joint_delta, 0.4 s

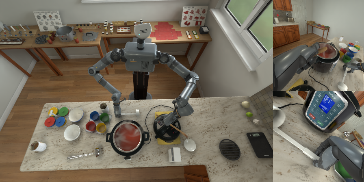R joints 21 61 -66 115 5 -50 73, 487 -174 17, 1 0 -100, 99 16 1, 18, tips 17 26 124, 25 60 125, 6 60 125, -14 58 121. L joints 44 66 -24 97 109 -68 20, 600 191 352, -31 -59 -75, -91 42 5, 0, tips 57 -99 77, 25 -46 56, 6 -44 53, -14 -42 47. Torso joints 842. Base. Camera 922 70 1272, -51 -7 -86, -11 99 -1

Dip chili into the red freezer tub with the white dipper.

R499499500498498501501482t503531489i499485494m500491496r500497498 L501500499500499500500500i500499499m500498500r500498499 B500500500
